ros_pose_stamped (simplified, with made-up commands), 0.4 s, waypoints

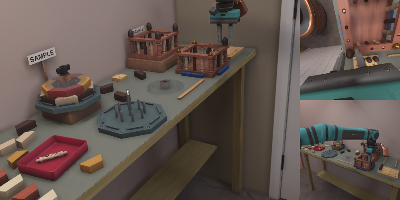R 730 -101 970, -1 0 -100, 93 38 -1, 31. Camera -127 950 1324, 73 -55 -41, -63 -77 -9
pose: {position: {x: 0.7302, y: -0.1014, z: 0.9700}, orientation: {x: -0.558, y: -0.830, z: 0.003, w: 0.003}}
gripper: {position: 0.0305}

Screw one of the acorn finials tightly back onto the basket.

pose: {position: {x: 0.7300, y: -0.1019, z: 0.9707}, orientation: {x: -0.080, y: -0.997, z: -0.001, w: 0.001}}
